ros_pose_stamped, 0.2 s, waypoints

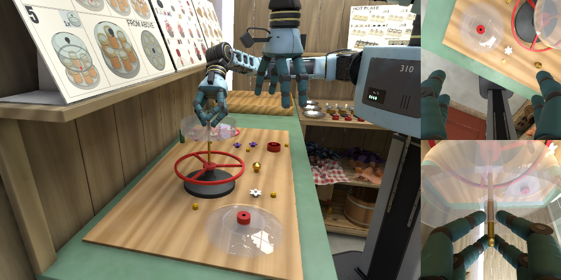R 637 -86 223, 32 60 -73, -88 48 1, 11, tips 19 -13 130, 19 14 131, -19 5 130, -19 -5 130. L 517 77 316, 0 0 -100, 0 -100 0, 112, tips 19 66 131, 19 -66 131, -19 -66 131, -19 66 131. Base. Camera 795 584 427, -22 -91 -36, -97 24 -1
right_pose: {position: {x: 0.6366, y: -0.0863, z: 0.2225}, orientation: {x: -0.473, y: 0.802, z: 0.188, w: 0.313}}
right_gripper: {position: 0.0110}
right_thumb: {thumb_x: 0.0186, thumb_y: -0.0134, thumb_z: 0.1302}
right_index: {index_x: 0.0186, index_y: 0.0138, index_z: 0.1311}
right_middle: {middle_x: -0.0186, middle_y: 0.0051, middle_z: 0.1302}
right_ring: {ring_x: -0.0186, ring_y: -0.0053, ring_z: 0.1303}
left_pose: {position: {x: 0.5166, y: 0.0774, z: 0.3158}, orientation: {x: -1.000, y: 0.000, z: 0.001, w: 0.000}}
left_gripper: {position: 0.1117}
left_thumb: {thumb_x: 0.0186, thumb_y: 0.0661, thumb_z: 0.1310}
left_index: {index_x: 0.0186, index_y: -0.0661, index_z: 0.1310}
left_middle: {middle_x: -0.0186, middle_y: -0.0661, middle_z: 0.1310}
left_ring: {ring_x: -0.0186, ring_y: 0.0661, ring_z: 0.1310}
base: {forward: 0.0000, left: 0.0000, turn_left: 0.000}

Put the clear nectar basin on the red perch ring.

right_pose: {position: {x: 0.6366, y: -0.0865, z: 0.1927}, orientation: {x: -0.473, y: 0.802, z: 0.188, w: 0.313}}
right_gripper: {position: 0.0000}
right_thumb: {thumb_x: 0.0185, thumb_y: 0.0006, thumb_z: 0.1244}
right_index: {index_x: 0.0186, index_y: -0.0090, index_z: 0.1194}
right_middle: {middle_x: -0.0186, middle_y: -0.0145, middle_z: 0.1184}
right_ring: {ring_x: -0.0186, ring_y: 0.0143, ring_z: 0.1185}
left_pose: {position: {x: 0.5167, y: 0.0775, z: 0.3158}, orientation: {x: -1.000, y: 0.000, z: 0.001, w: 0.001}}
